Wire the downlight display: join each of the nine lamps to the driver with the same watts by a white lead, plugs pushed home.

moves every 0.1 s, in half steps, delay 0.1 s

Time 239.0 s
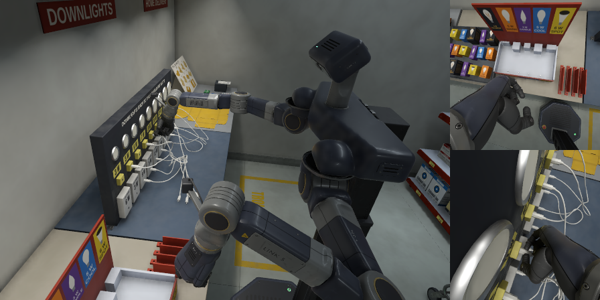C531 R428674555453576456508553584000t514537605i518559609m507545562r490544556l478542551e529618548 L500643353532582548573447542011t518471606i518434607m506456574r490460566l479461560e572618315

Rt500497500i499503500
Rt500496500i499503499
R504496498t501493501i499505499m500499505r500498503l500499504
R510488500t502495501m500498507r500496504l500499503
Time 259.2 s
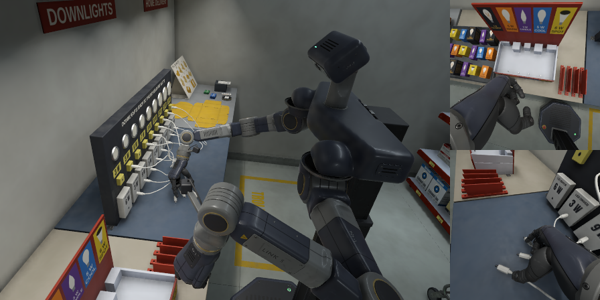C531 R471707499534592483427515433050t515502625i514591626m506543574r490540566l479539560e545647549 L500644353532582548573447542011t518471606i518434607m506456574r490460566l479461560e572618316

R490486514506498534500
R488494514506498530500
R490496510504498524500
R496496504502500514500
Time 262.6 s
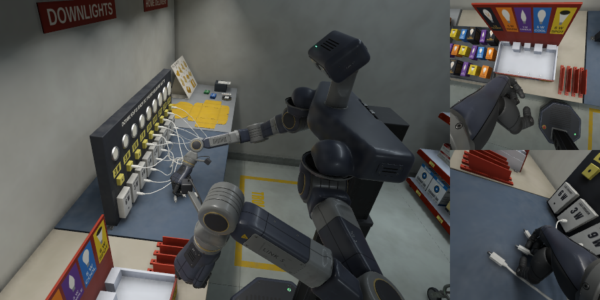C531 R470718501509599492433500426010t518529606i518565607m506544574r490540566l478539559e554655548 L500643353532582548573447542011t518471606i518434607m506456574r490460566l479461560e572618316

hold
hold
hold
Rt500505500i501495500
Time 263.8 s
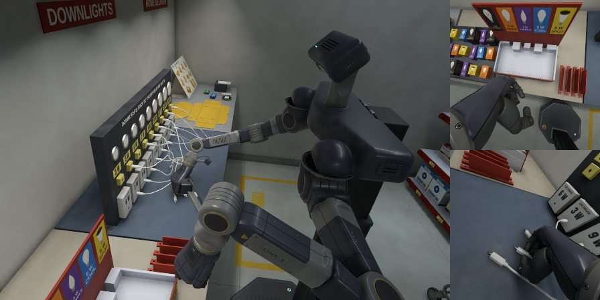C531 R470718501509599492433500426001t518534606i519556607m506544573r490540565l478539559e554655548 L500643353532582548573447542011t518471606i518434607m506456574r490460566l479461560e572618316

Rm500500497r500500497
R502492500500502500500t504526482i506476481m500500497r500500497l500500498
R502480498500506500500m500500497r500500497l500500498
R502464498500514500500m500500497r500500497l500500498e504484516
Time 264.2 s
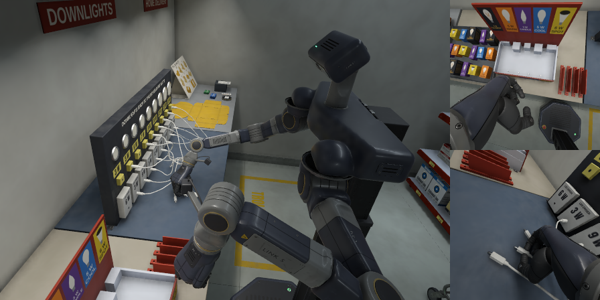C531 R470717501509599492432500427000t518536606i518557608m506544569r491540561l479540556e554655548 L500643353532582548573447542011t518471606i518434607m506456574r490460566l479461560e572618316

R500450498500522498500e506476522
R498446498500530496500m500500497r500501498l500501498
R498454498500534494500
R496464500500534492500i506475479m500500497r499501498l500501498
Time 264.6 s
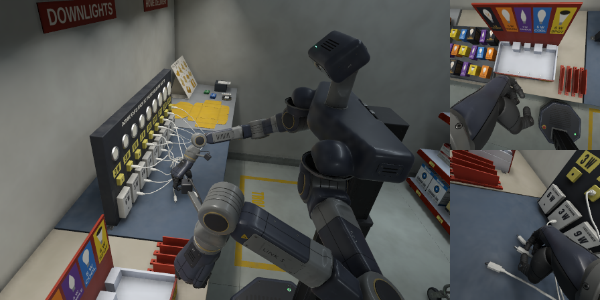C531 R469707500509599490420502440000t518536606i518557608m506544566r491540558l479540553e556650553 L500643353532582548573447542011t518471606i518434607m506456574r490460566l479461560e572618316

R494472502500534492500
R494476502500534490500
R496478502498536490500m500501499r500502499l500501499
R496478500498536490500e490486504
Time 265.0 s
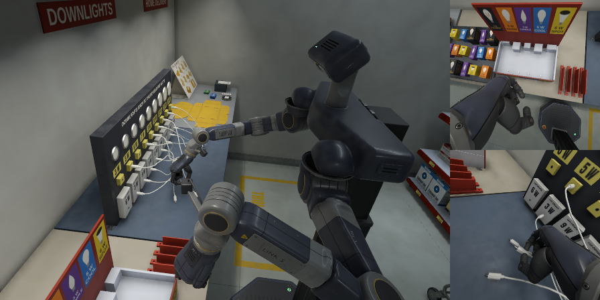C531 R468701501513598487408508463000t518536606i519557608m507544563r490541557l478541552e554648554 L500643353532582548573447542011t518471606i518434607m506456574r490460566l479461560e572618316

R496478502498534492500e488486504
R496480502496534492500e488490500
R496480500496536490500
R496478502496536490500
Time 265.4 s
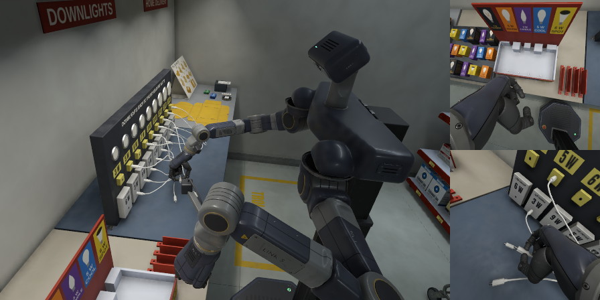C531 R467697501516597481402514488000t518536606i519557608m506545563r490543556l478542551e552645554 L500643353532582548573447542011t518471606i518434607m506456574r490460566l479461560e572618316

R494478502494536492500
R496478502494536494500
R496478500494534494500
R496478500494534492500e482490498
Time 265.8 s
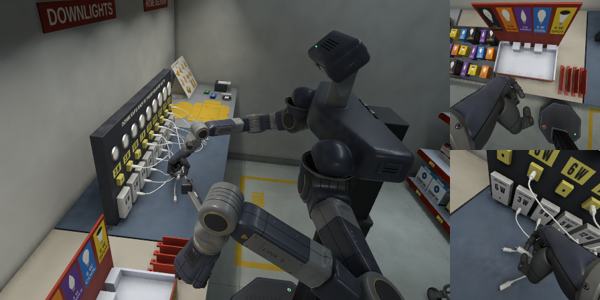C531 R465692500515595473403520514000t518536606i519557608m506545563r490543556l478542551e550645553 L500643353532582548573447542011t518471606i518434607m506456574r490460566l479461560e572618316

R496478502494536492500
R496478502494536494500
R496478500492536494500
R496478502492536494500
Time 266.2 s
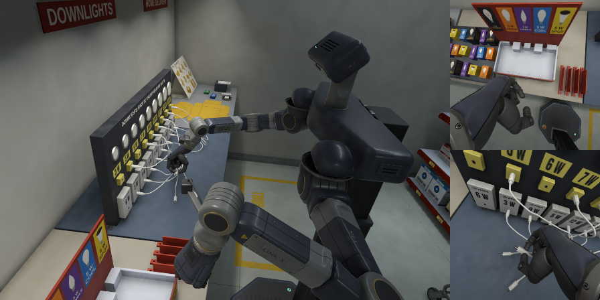C531 R464688500512593465411526538000t518536606i519557608m506545563r490543556l478542551e547644552 L500643353532582548573447542011t518471606i518434607m506456574r490460566l479461560e572618315

R496478502492536496500
R496478500492536496500e486494494
R496478500492536496500e486492494
R492478502490536498500e486496492
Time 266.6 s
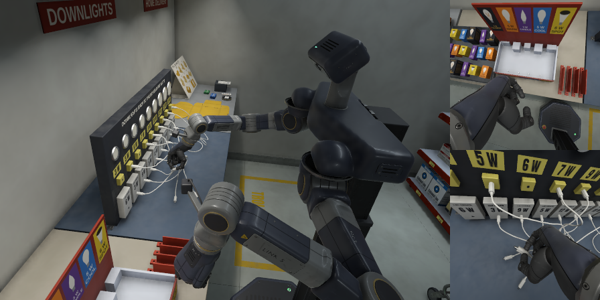C531 R462683500504590457426532559000t518536606i519557608m506545563r490543556l478542551e544643551 L500643353532582548573447542011t518471606i518434607m506456574r490460566l479461560e572618316

R490482504490536498500e486500492
R488486506490536498500e484500490
R484488508492536498500e484500488
R480490510492536500500e484500488
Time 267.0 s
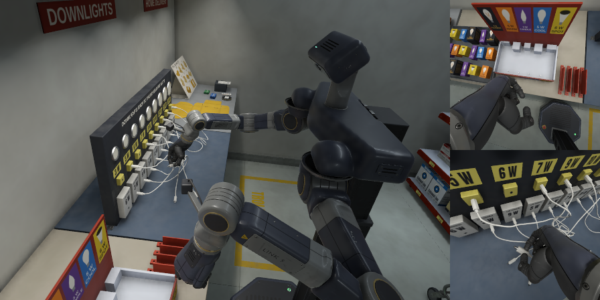C531 R459679500493587450445538574000t518536606i519557608m506545563r490543556l478542551e541643549 L500643353532582548573447542011t518471606i518434607m506456574r490460566l479461560e572618316

R480490510490536500500e484500488
R480490510490536500500e484500488
R478490510492536502500e482498486
R478490510492536502500e482498486
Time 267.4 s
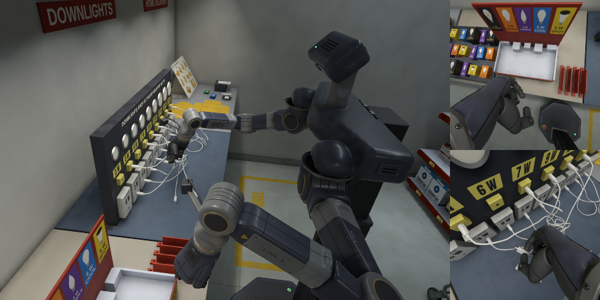C531 R453677502479583448467544584000t518536606i519557608m506545563r490543556l478542551e538643546 L500643353532582548573447542011t518471606i518434607m506456574r490460566l479461560e572618316

R480490510490536502500e484500486
R480490510490538504500e484500484
R478490510492538504500e482498484
R476492510494534504500
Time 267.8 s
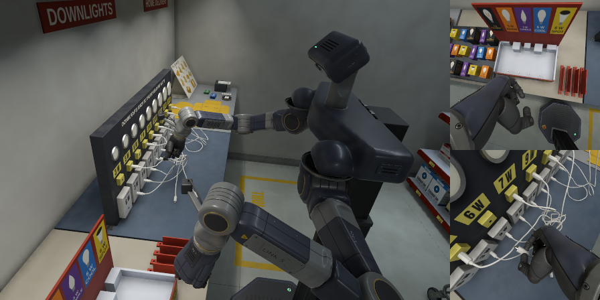C531 R447675504463579451490549586000t518536606i519557608m506545563r490543556l478542551e534643543 L500643353532582548573447542011t518471606i518434607m506456574r490460566l479461560e572618315

R472492508494530504500
R466496508494522504500
R460502507496514502500
R464504506
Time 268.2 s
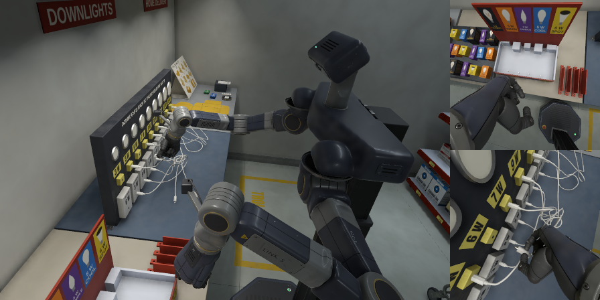C531 R440674506452576456506553585000t518536606i519557608m506545563r490543556l478542551e529642538 L500643353532582548573447542011t518471606i518434607m506456574r490460566l479461560e572618316

R474502504
R486500504
R496498502
hold
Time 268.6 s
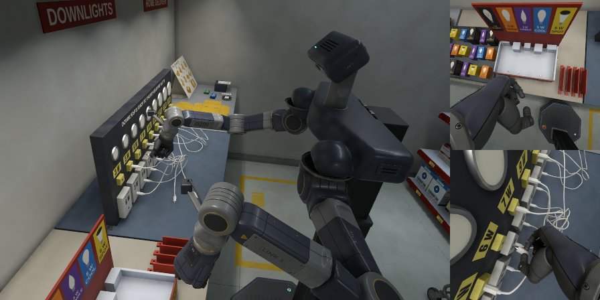C531 R434675507451576456507553584000t518536606i519557608m506545563r490543556l478542551e527640536 L500644353532582548573447542011t518471606i518434607m506456574r490460566l479461560e572618315

hold
hold
R502500500
hold
hold
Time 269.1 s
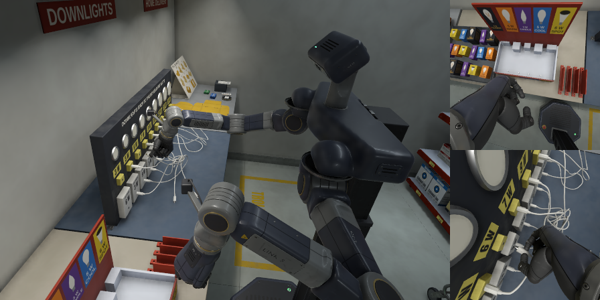C531 R434675507451576456507553584000t518536606i519557608m506545563r490543556l478542551e527640536 L500643353532582548573447542011t518471606i518434607m506456574r490460566l479461560e572618315

hold
hold
R496500504500494500500
R490500506500488500500
R486500506500486500500
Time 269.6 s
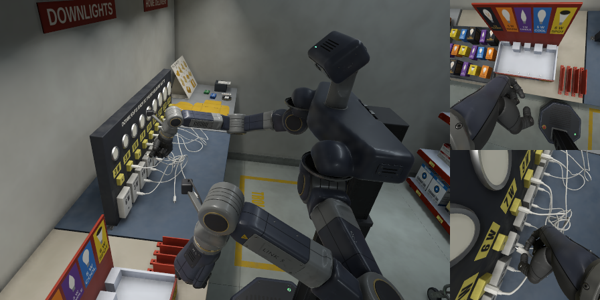C531 R433675507453576454503553585000t518536606i519557608m506545563r490543556l478542551e527640536 L500643353532582548573447542011t518471606i518434607m506456574r490460566l479461560e572618315

R486502506500484502500e494490500
R486502506500484502500e496488502
R488500508500486500500
R488500504
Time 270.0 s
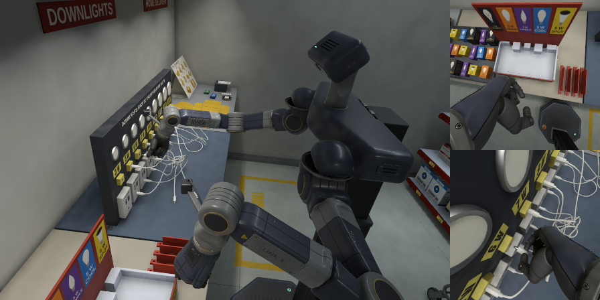C531 R430676508459576449493553585000t518536606i519557608m506545563r490543556l478542551e526638536 L500643353532582548573447542011t518471606i518434607m506456574r490460566l479461560e572618315

R490500502500496500500
R492498500
R494498502
hold
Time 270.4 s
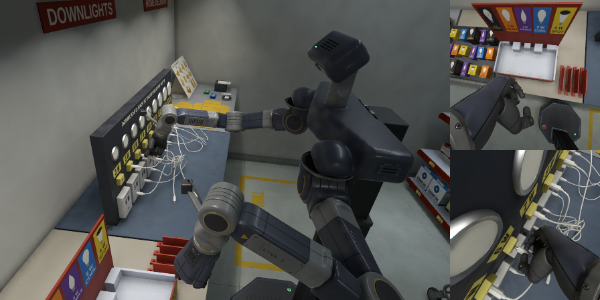C531 R427676508460576449492553584000t518536606i519557608m506545563r490543556l478542551e524637535 L500644353532582548573447542011t518471606i518434607m506456574r490460566l479461560e572618315

hold
hold
hold
hold
hold
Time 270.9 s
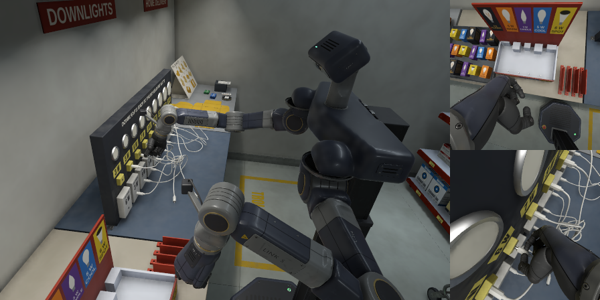C531 R427676508460576449492553584000t518536606i519557608m506545563r490543556l478542551e524637535 L500643353532582548573447542011t518471606i518434607m506456574r490460566l479461560e572618316

R500494502
R500490502
R498488502
R500486500
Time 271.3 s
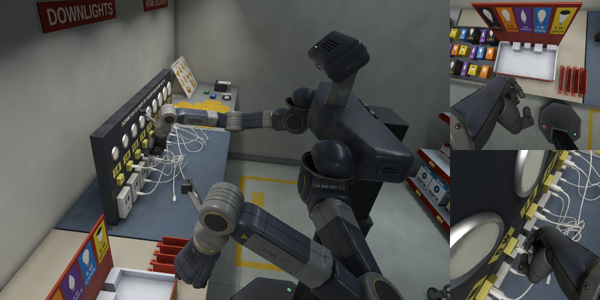C531 R427675508460576449492553584000t517537606i518557608m506545563r490543556l478542551e524636535 L500644353532582548573447542011t518471606i518434607m506456574r490460566l479461560e572618316

R500488500
R498490500
hold
R496492498
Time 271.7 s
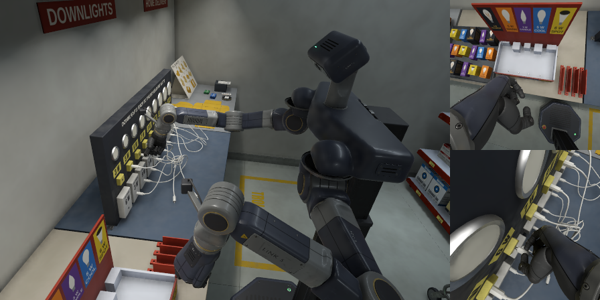C531 R427675508460576449493553584000t518537606i518557609m506545563r490543556l478542551e524636535 L500643353532582548573447542011t518471606i518434607m506456574r490460566l479461560e572618316

R496494498
R494492500
R492492502
R492488502
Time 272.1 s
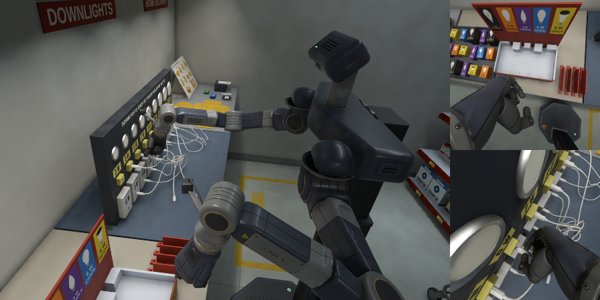C531 R427675508460576449493553584000t517537606i518557609m506545563r490543556l478542551e523636534 L500643353532582548573447542011t518471606i518434607m506456574r490460566l479461560e572618316

R490488498
R486486496
R484486494
R480488492
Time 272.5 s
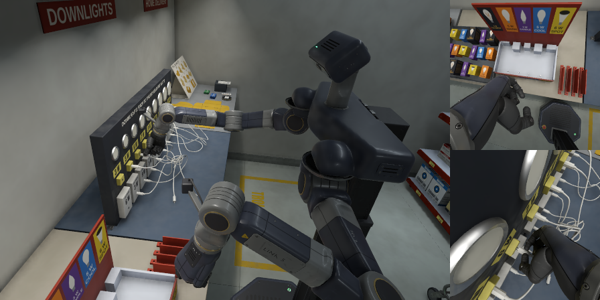C531 R426675508460576449493553584000t517537606i518558609m506545563r490543556l478542551e522635533 L500643353532582548573447542011t518471606i518434607m506456574r490460566l479461560e572618316

R480488492
R480486494
R480486492
R480484490
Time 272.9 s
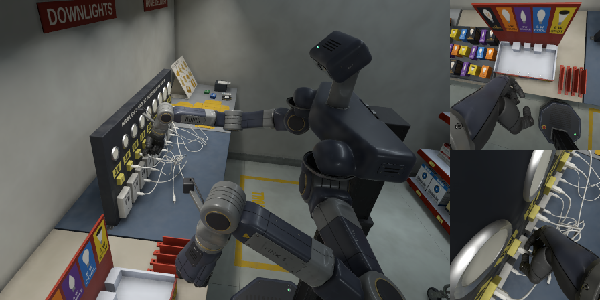C531 R425675508461577449494553584000t516537605i518558609m506545563r490543556l478542551e521634532 L500643353532582548574447542011t518471606i518434607m506456574r490460566l479461560e571618316

R484486492
R488488494
hold
hold
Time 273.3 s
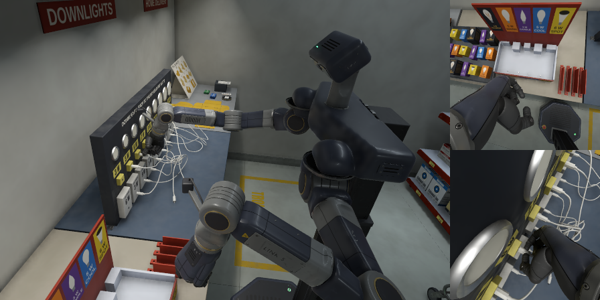C531 R425674508460576449494553584000t515538605i518558609m506545563r490543556l478542551e521635532 L500643353532582548573447542011t518471606i518434607m506456574r490460566l479461560e572618316

hold
R496494496t505519488i505478485
R502498500500498504500t502507496i502492496
R504498500t500499500i500501500
Rt499498500i499502500
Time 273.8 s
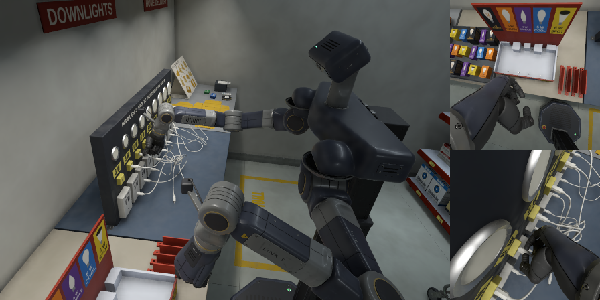C531 R425674508459576449493553584000t516537606i519558609m506545563r490543556l478542551e522636533 L500643353532582548573447542011t518471606i518434607m506456574r490460566l479461560e572618315

Rt499497500i499503500
R502500498500500502500t500496501i500504500
R506502498500506506500t501493500i499506499m500499505r500500503l501498502
R508502500500512510500t502495501m500498507r500499504l500499503
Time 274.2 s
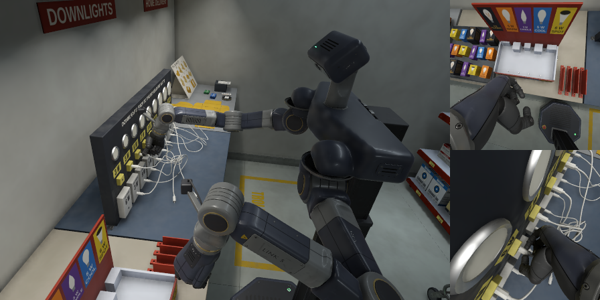C531 R425675508458575449493553584006t515533606i518563609m506545563r490543556l478542551e523637534 L500644353532582548573447542011t518471606i518434607m506456574r490460566l479461560e572618315

R508502502500516512500i500502499m500498507r500498507l501498505
R510502500500516512500i500499499m500500506r500499504l500499503e514514508
R510502500500516512500m500501504r500501503e512512508
R508504500500516512500i500499500m500501503r500500502l500500502
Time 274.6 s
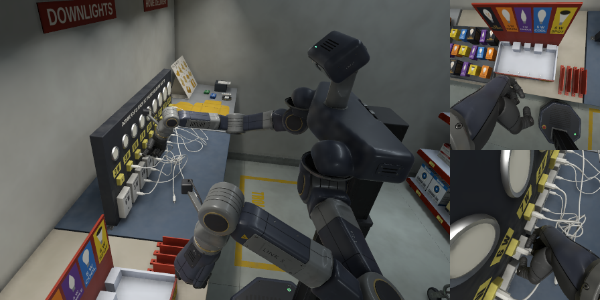C531 R426675508446571455498553585011t517529607i517566608m506543572r490541563l478540556e527640536 L500643353532582548573447542011t518471606i518434607m506456574r490460566l479461560e572618316

R504502500500510508500
hold
Rr500499502l500500502
hold
hold
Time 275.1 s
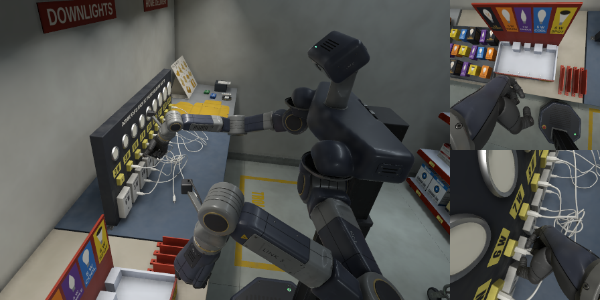C531 R426675508440568458500553585011t517529607i517565608m507543574r490540566l478540559e527642536 L500644353532582548573447542011t518471606i518434607m506456574r490460566l479461560e572618315

R500498502500500492500
R498496502498500484500
R496494502498500482500
R498494502498500484500
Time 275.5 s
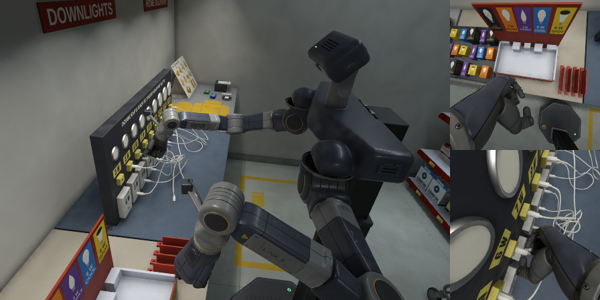C531 R426675508447573458505553585011t517529607i517565608m507543574r490540566l478540559e524638533 L500643353532582548573447542011t518471606i518434607m506456574r490460566l479461560e572618315

R500494500500500490500
hold
hold
hold
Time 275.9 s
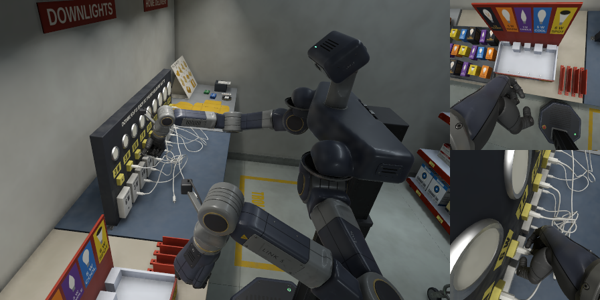C531 R426675508450576458508553585011t517529607i517565608m507543574r490540566l478540559e522636532 L500643353532582548573447542011t518471606i518434607m506456574r490460566l479461560e572618315

hold
Rt500504500i500496500
Rt500505500i500495500
Ri500495500
Ri500495500
Rt500501500i500495500
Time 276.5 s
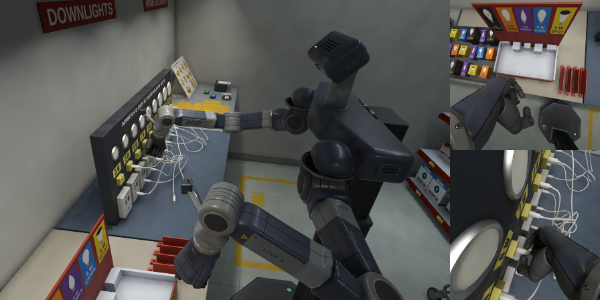C531 R426675508450576458508553585004t517533607i518561608m507543574r490540566l478540559e522636532 L500644353532582548573447542011t518471606i518434607m506456574r490460566l479461560e572618315

Rt500502500i500500499
R502498500t500498499i500499499
Rt501509494i502489494m500500499r500500498l501500499
Rt503520487i505479486m500500497r500500497l501500497
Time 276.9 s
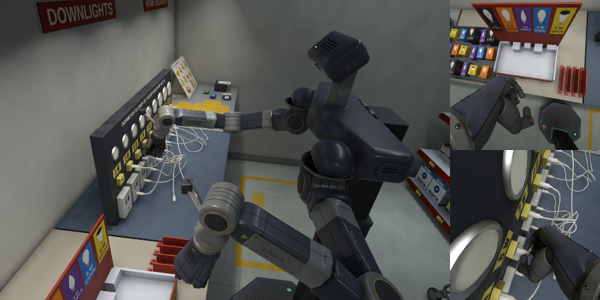C531 R426675508450576458508553585003t517533606i518559608m507543574r490540566l478540559e522636532 L500643353532582548573447542011t518471606i518434607m506456574r490460566l479461560e572618315

Rt504526482i506475480r500500497
Ri506476481m500500497r500500497l501500498
R500494500t504526482i506475480m500500497r500500497l500500498
R496492498m500500497r500500497l500500498
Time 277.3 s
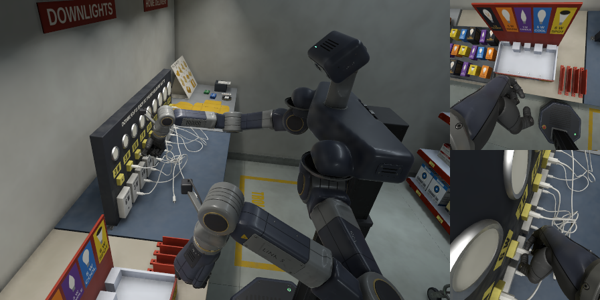C531 R426675508450576458508552585000t517536605i518557607m507544570r490540562l479540556e522636532 L500643353532582548573447542011t518471606i518434607m506456574r490460566l479461560e572618315

R494494496m500500497r500500497l500500498
R490494496m500500497r500500497l500501498
R488496498
R488496498i507473478m500500497r500501498l500501498
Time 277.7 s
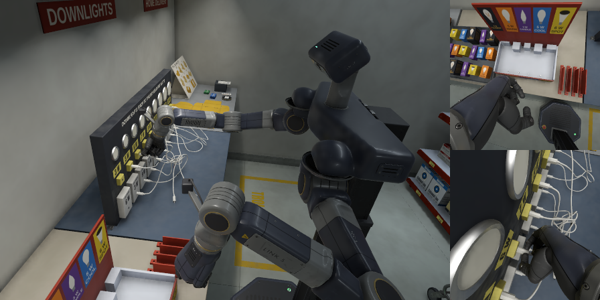C531 R425674508451576458509552585000t517537605i518558608m507544566r491540559l479540553e521635531 L500643353532582548573447542011t518471606i518434607m506456574r490460566l479461560e572618316

R486494500
R482494500
R480492500m500501499r499501499l500501499
R480490498
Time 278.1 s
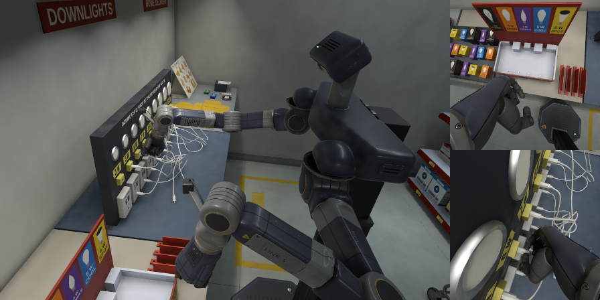C531 R425674508451576458509552585000t515538605i518559608m507544564r491541557l478541552e520635530 L500643353532582548573447542011t518471606i518434607m506456574r490460566l479461560e571618316

R478490496
R476492496m500501499r500502499
R478490494
R482488492
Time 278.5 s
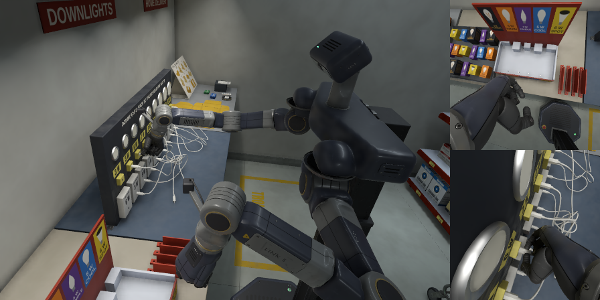C531 R424674508451576458510552585000t513538604i518559608m507545563r490542556l478542551e519634529 L501643353532582548574447542011t518471606i518434607m506456574r490460566l479461560e571618316

R484490494
R488492496
hold
hold
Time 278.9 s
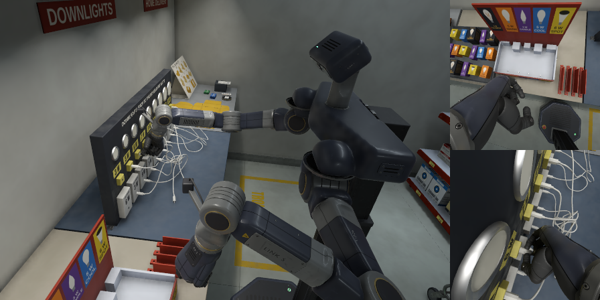C531 R424674508451576458510553585000t513539604i518559608m507545562r490543556l478542551e520635529 L500643353532582548573447542011t518471606i518434607m506456574r490460566l479461560e571618316

hold
R494496498t506518489i505477485
R498498500t502507496i502491496
R498498500t500499500i500501500
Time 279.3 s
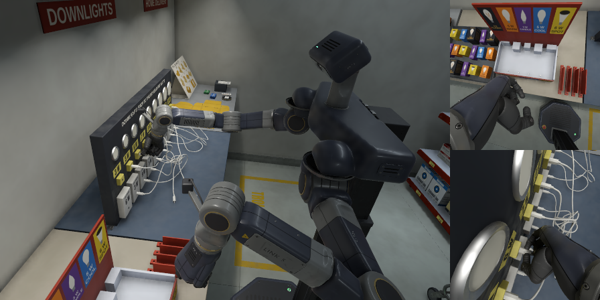C531 R424674508450576458509553585000t514538604i518559608m507545562r490543556l478542551e520635530 L500643353532582548573447542011t518471606i518434607m506456574r490460566l479461560e572618315

R498498498t500498500i500502500
Rt500497500i499503500
R502498500t500496501i499503500
R508488502t501494501i499504499m500499505r500498504l501498502
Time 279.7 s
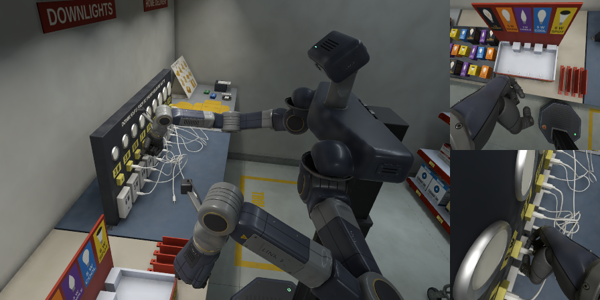C531 R423674508450576458508553585005t513535604i518563608m507545562r490543556l478542551e520635530 L500644353532582548573447542011t518471606i518434607m506456574r490460566l479461560e572618315

R518480506t503495501m500498507r500499504l500499503e504490514
R544474513500502498500t503496501m500498507r500498507l500498505
R568476517500500498500i500499500m500500506
R578484513502492498500t501499501m500500505r500500504l500500502
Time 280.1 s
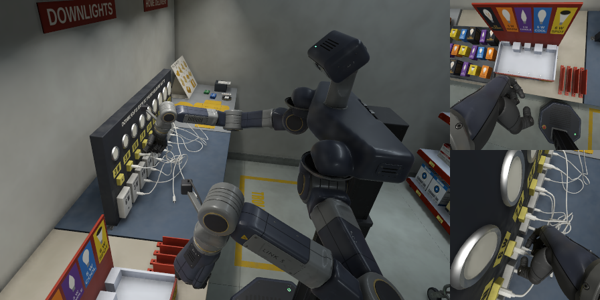C531 R432669510451576458509552585010t516529606i517566607m507543571r490540563l478540556e525636536 L500644353532582548573447542011t518471606i518434607m506456574r490460566l479461560e572618316

R578496505504484498500r500500502l501500502e543520543
R568506499506474496500t501500500r500500502
R556514497506466496500l500500502
R544518497506462496500r500500501l500500502
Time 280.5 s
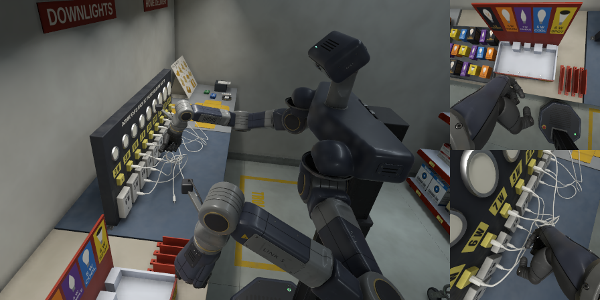C531 R447670510460579453494548587010t517529606i517565608m507543574r490541565l479540558e534640545 L500643353532582548573447542011t518471606i518434607m506456574r490460566l479461560e572618315

R536518496508462496500
R528518496510462496500
R522518496508462498500
R518518496508462500500e518500514
